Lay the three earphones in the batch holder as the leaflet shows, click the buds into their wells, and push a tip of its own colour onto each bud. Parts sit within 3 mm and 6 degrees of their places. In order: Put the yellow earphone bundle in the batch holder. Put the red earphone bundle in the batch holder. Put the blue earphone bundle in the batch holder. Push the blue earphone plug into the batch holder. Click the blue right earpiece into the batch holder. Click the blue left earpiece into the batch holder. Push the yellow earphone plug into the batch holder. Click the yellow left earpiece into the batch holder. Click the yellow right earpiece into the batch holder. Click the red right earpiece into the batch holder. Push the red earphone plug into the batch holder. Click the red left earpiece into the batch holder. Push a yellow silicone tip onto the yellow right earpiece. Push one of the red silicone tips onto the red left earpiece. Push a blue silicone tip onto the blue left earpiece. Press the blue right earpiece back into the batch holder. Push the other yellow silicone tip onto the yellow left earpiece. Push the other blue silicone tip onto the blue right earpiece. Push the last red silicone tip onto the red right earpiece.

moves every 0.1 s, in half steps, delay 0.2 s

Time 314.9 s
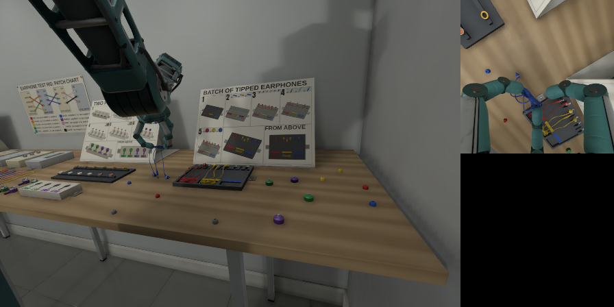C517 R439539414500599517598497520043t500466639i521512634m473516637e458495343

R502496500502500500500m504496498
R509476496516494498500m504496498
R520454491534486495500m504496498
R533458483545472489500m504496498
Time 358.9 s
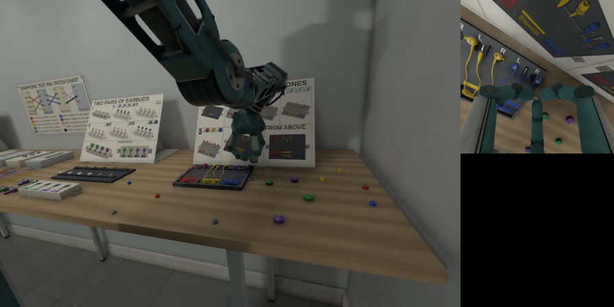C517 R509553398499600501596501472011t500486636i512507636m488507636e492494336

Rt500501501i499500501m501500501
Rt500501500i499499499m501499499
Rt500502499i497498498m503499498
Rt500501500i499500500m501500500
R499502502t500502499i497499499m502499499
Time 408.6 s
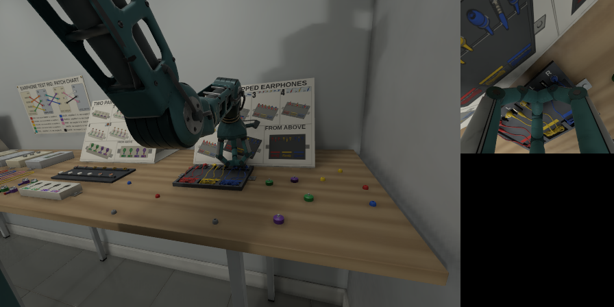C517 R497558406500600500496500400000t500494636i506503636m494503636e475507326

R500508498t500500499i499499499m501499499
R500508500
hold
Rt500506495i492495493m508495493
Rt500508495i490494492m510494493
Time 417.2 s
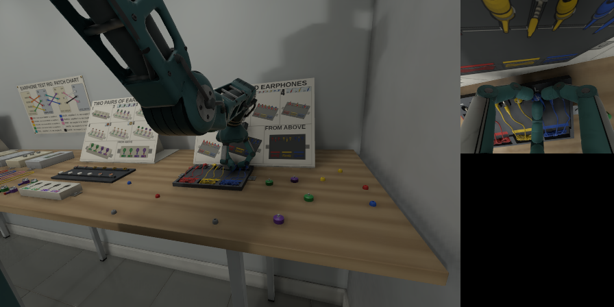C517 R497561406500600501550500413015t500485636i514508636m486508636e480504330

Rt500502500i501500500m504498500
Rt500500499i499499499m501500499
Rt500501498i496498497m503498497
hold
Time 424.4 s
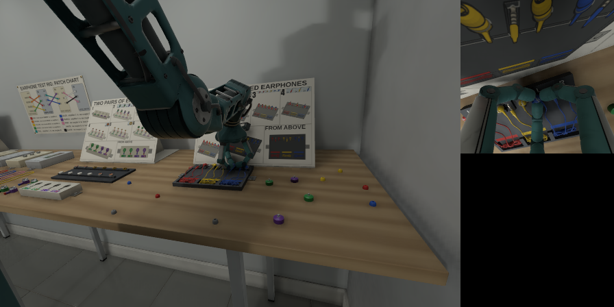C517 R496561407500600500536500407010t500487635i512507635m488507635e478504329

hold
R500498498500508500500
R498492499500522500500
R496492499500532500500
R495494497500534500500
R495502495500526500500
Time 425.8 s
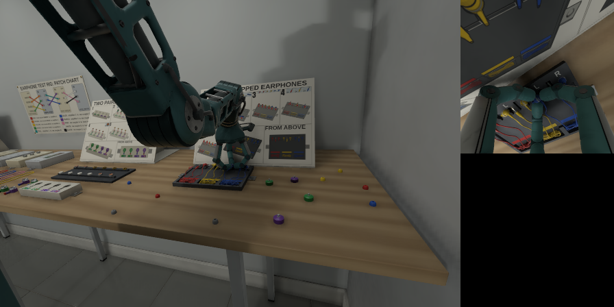C517 R495561406500600500512500401010t500487635i512507636m488507636e475507326

Rt500499500i499500500m501500500
Rt500497501i502501501m498501501
Rt500497501
Ri502501500m498501500
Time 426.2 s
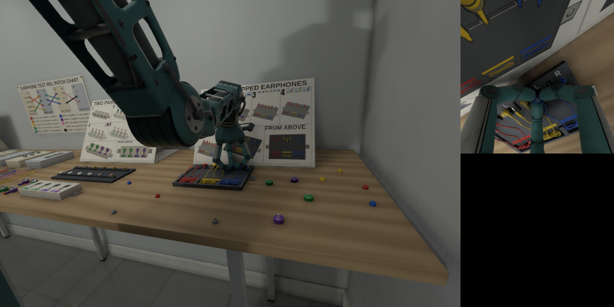C517 R495561406500600500512500401010t500487636i512507636m488507636e475507326

Ri502501500
Rt500499500
hold
Rt500499500
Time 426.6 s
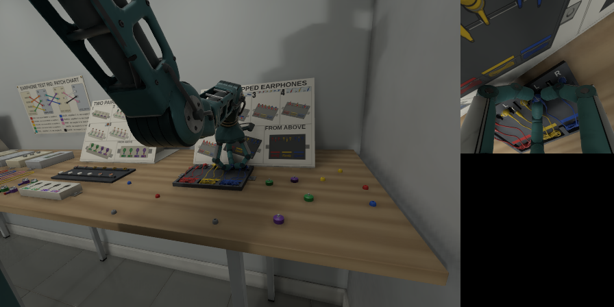C517 R495561406500600500512500401015t500485636i514508636m486508636e475507326

Rt500499500
hold
Ri500500501
hold
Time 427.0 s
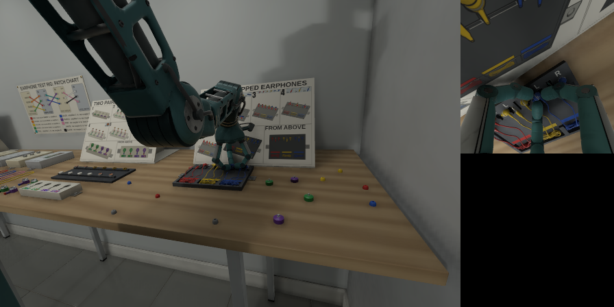C517 R495561406500600500512500401016t500484636i514508636m486508636e475507326

R500498500
R500492500
R500486500
R500488500
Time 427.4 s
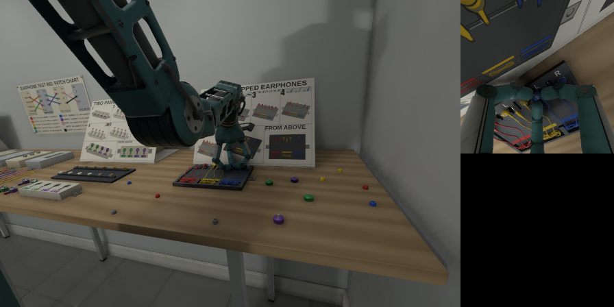C517 R495561406500600500512500401016t500483636i514508637m486508636e475507326

hold
hold
R500496500i499499499
R498482499500498500500t500505500i496498499m504498500
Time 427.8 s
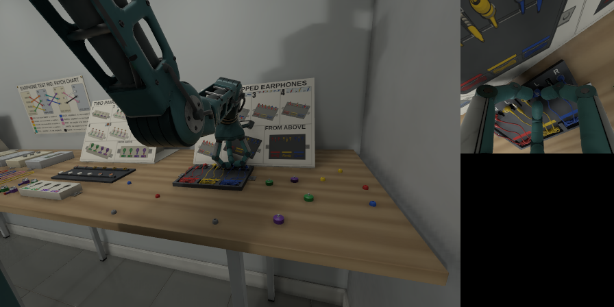C517 R495559406500600500512500401016t500483636i514508637m486508636e475507326

R495466495500496500500
R487472491500492500500t500502500i499499500m502499500
R482486486500492500500t500501499i497498499m503498499
R487496489t500501500i499499500m501499500
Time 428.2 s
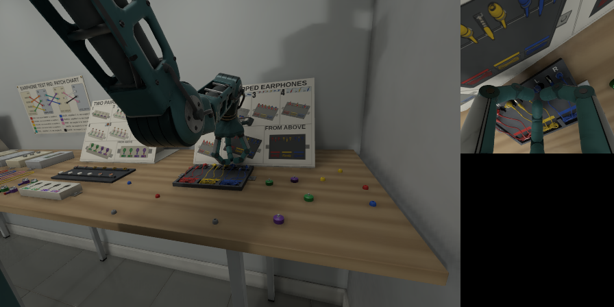C517 R495555406500600500513500401010t500487636i511507636m488507636e475507326

R495498497500498500500t500501499i498499499m502499499
Rt500502499i498499498m503498498
Rt500501500i499500500m501500500
Rt500502500i498499499m502499499
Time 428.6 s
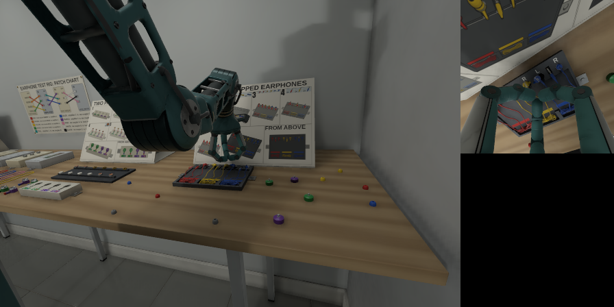C517 R492553404500600500517501401006t500488636i510505636m490506636e474508325

Rt500500501i501501502m498501502
hold
Rt500499501
R502500501500496500500t500497501i503502501m497502501
R513508509500478500500t500493500i506504500m494503500
R523516517500462500500
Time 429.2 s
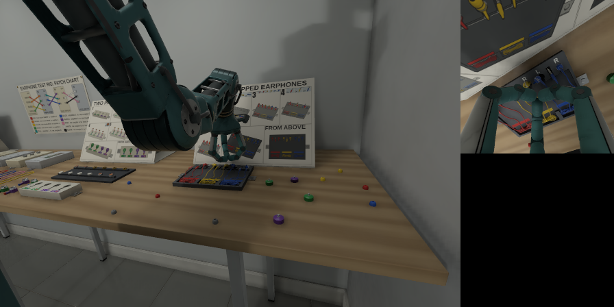C517 R492553404500600500517500401005t500489636i509505636m490506636e474508325

R520526515500468500500t500496500
R512532507500484500500
R504528501
R500518500
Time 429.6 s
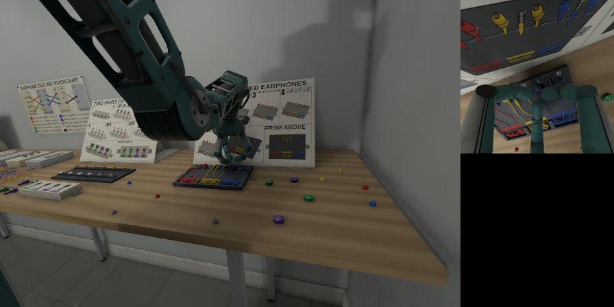C517 R495556406500600500535500406018t500483636i515509636m485509636e478505328

hold
R500506500
hold
hold
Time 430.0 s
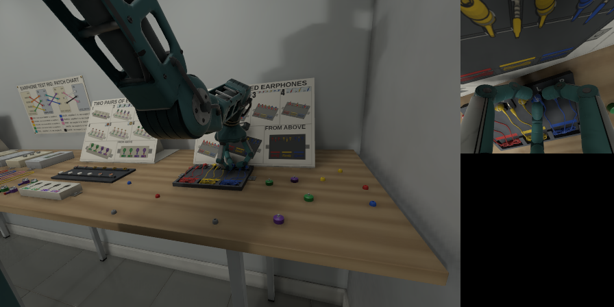C517 R496561407500600500537500407019t500482636i515509636m485509637e478505329

Rt500503500i498499500m502499500
Rt500505500i496498500m504498500
hold
R500502498t500504500i496498500m504498500
Rt500499500i500500501m501500500
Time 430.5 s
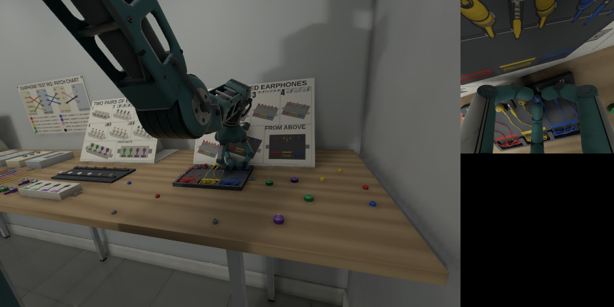C517 R496561407500600500537500407015t500485636i514508636m486508636e478505329

Rt500501499i498499498m502499498
Rt500501498i497498497m503498497
Rt500503499i497498498m503498498
Rt500502499
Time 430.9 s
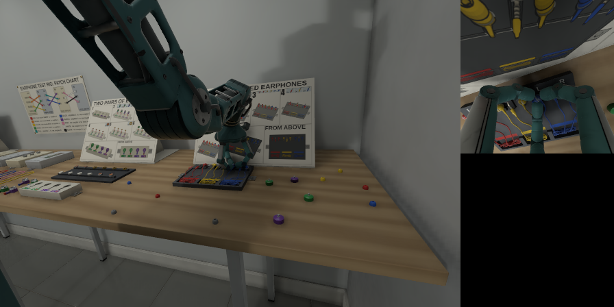C517 R496561407500600500537500407011t500487636i512507636m488507636e478505329

hold
hold
R500496500500514500500
R500492500500530500500
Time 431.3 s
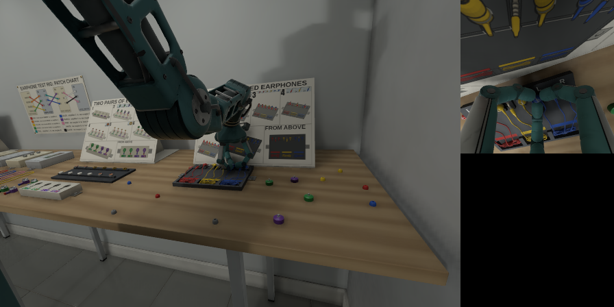C517 R496561406500600500537500407010t500488636i512507636m488507636e478505329

R498492499500536500500
R495496495500534500500
R495502497500522500500
R498506499
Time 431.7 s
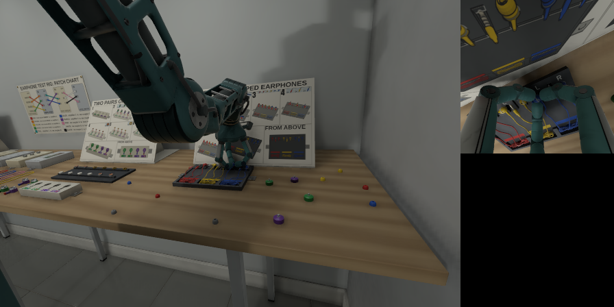C517 R496560406500600500518500402010t500488636i512507636m488507636e476506326

R500506500
hold
hold
R500500500
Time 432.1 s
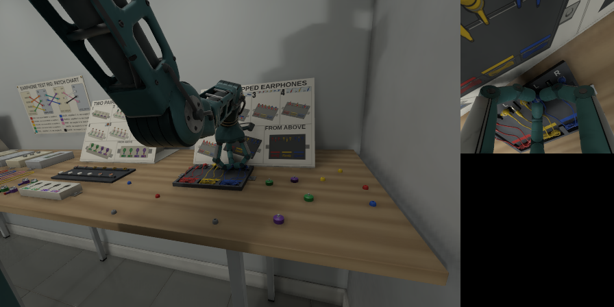C517 R495561406500600500512500401010t500488636i512507636m488507636e475507326

hold
hold
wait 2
Rt500499500i499500499m501500499
Rt500497501i502501501m498501501
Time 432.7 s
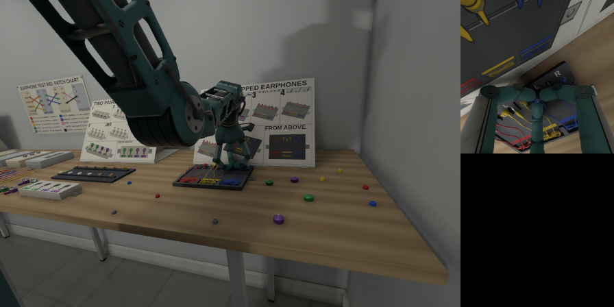C517 R495561406500600500512500401010t500488636i512507636m488507636e475507326

Rt500497501
Rt500497501i502501501m498501501
Ri502501500
Rt500499500
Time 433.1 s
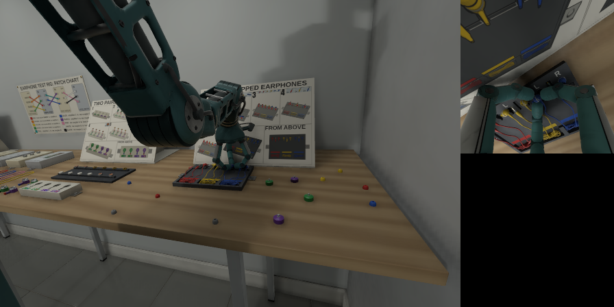C517 R495561406500600500512500401014t500485636i513507636m487508636e475507326

hold
hold
hold
Ri501500501
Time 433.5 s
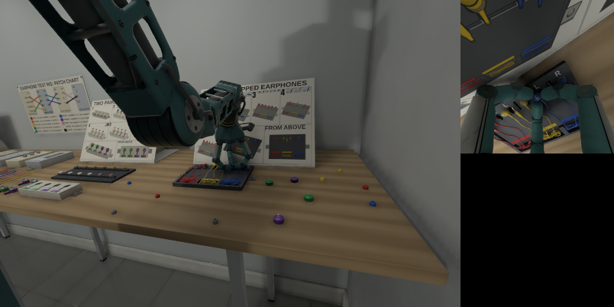C517 R495561406500600500512500401016t500484636i514508636m486508637e475507326

hold
R500494500m500500499
R500486500
R500486500
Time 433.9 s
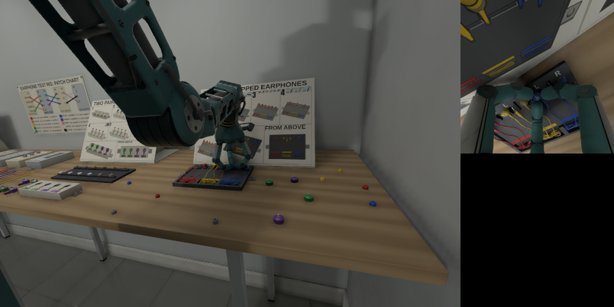C517 R495561406500600500512500401016t500484636i514508636m486508637e475507326

hold
Rm500500501
hold
hold
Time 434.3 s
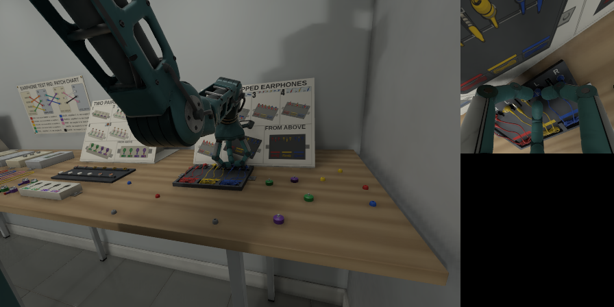C517 R495559406500600500512500401016t500484636i514508637m486508636e475507326

R498480499500498500500t500502500i498499500m501499500
R495466495500496500500t500501500i499499499m501499499
R487470491500494500500t500502499i496498498m504498498
R482486486500492500500t500502500i498499500m502499500
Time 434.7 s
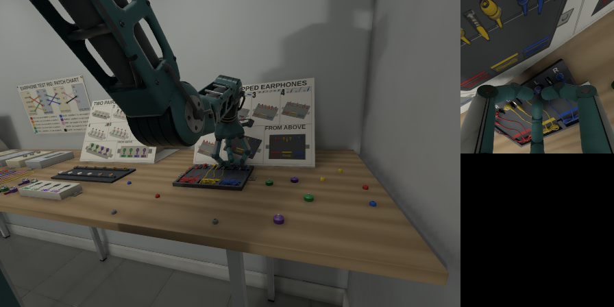C517 R495555406500600500513500401014t500485636i513508637m487508637e475507326

R487494489t500501500i499500500m501500500
Rt500502499i497499499m502499499
Rt500500501i500500501m500500501
Rt500501499i498499499m502499499
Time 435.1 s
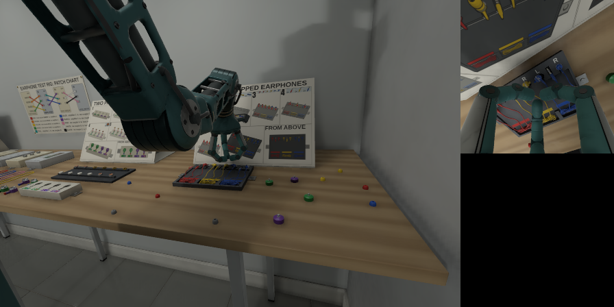C517 R492553404500600500517500401010t500486636i511507636m489506636e474508324

Rt500501501i499500501m501500501
R500500500t500501499i498499499m502499499
Rt500502499i497498498m503498498
Rt500501500i499500500m501500500
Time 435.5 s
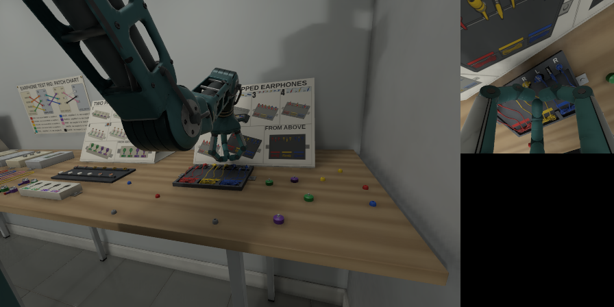C517 R492553404500600500517500401007t500487636i510506636m490506636e474508325

R502502501500496500500t500501500i499499500m501500500
R515508511500482500500t500499501i502501501m498501501
R527518518500468500500t500496501i504503501m495503501
R524526514500474500500t500494501i507504501m493504501
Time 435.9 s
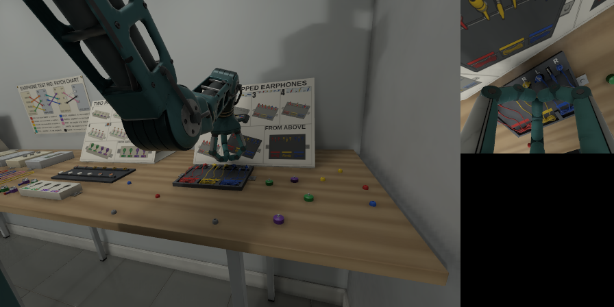C517 R493554404500600500519500402004t500489636i509505635m491505635e474508325

R512532507500488500500
R502528501t500497500
R500516500
R498508499
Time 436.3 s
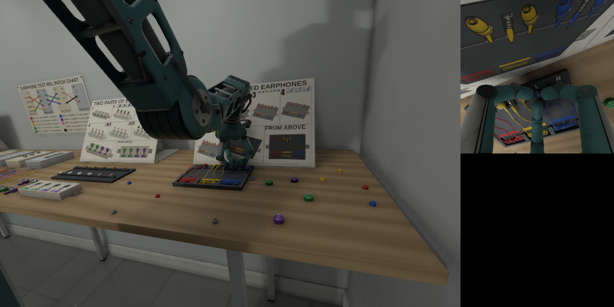C517 R496559406500600500533500406017t500483637i515508636m485509636e478505328

R500506498
R500506498500500502500
R500504498
hold
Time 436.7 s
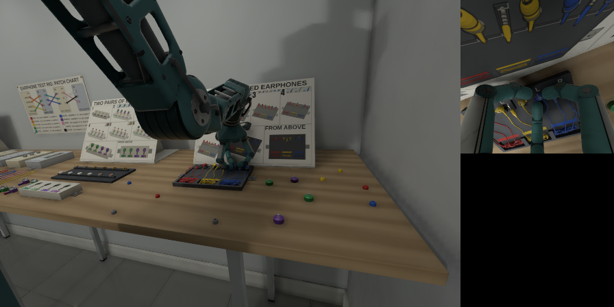C517 R496561407500600500534500406019t500482636i515509636m484509636e478505328

R500502498500500500500
Rt500503500i498499501m502499500
Rt500505500i496498500m504498500
Rt500505500
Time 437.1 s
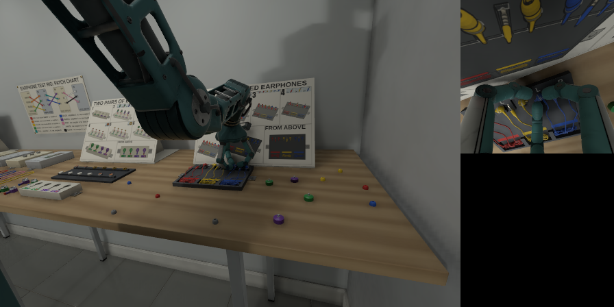C517 R496561407500600500534500406019t500482636i515509636m484509636e478505328

Rt500505500i501500500m504497500
Rt500504500m504497500
Rt500504500m500500499
Rt500505500m499501500
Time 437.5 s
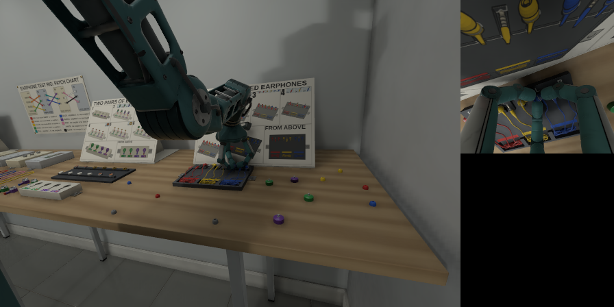C517 R496561407500600500534500406011t500489636i514508637m488507637e478505328

Rt500500499i498499499m502499499
Rt500500498i495497497m505497497
Rm506497497
R500502498t500501499i496498498
